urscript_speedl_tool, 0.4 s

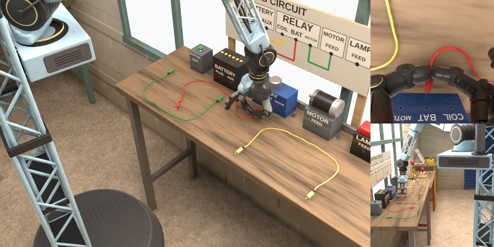R 169 1076 1258, -5 100 8, -73 -9 68, 0, tips 0 -13 158, 30 95 176, 0 8 160, -30 95 176. Base. Camera 1114, -5 66 75, 100 7 0

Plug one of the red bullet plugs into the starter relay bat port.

speedl(in_tool([-0.023, -0.003, 0.007, 0.01, 0.00, -0.04]), a=5)
rq_move(255)
set_thumb([0.000, 0.000, 0.000])
set_index([0.000, -0.002, 0.000])
set_middle([0.000, -0.003, -0.002])
set_ring([0.000, -0.003, 0.001])
set_base([0.000, 0.000, 0.000])
